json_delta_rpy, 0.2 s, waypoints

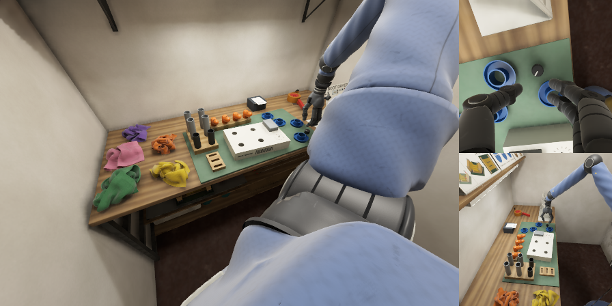R 334 -999 105, 0 0 -100, -78 62 1, 48, tips 0 -36 177, 15 35 178, -15 35 178. Base. Head -46 44. Camera 109 -68 629, 50 -51 -70, -72 -69 0

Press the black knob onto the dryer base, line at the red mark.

{"arm": {"position": {"x": -15.9, "y": -18.1, "z": -40.0}, "rotation": {"roll": -0.1, "pitch": -0.5, "yaw": 10.6}, "grip": 0.31, "thumb": {"thumb_x": 0.0, "thumb_y": 0.0, "thumb_z": 0.1}, "index": {"index_x": 0.0, "index_y": -1.0, "index_z": -0.5}, "middle": {"middle_x": 0.0, "middle_y": -0.4, "middle_z": -0.3}}, "head": {"pan": 0.6, "tilt": 0.2}}
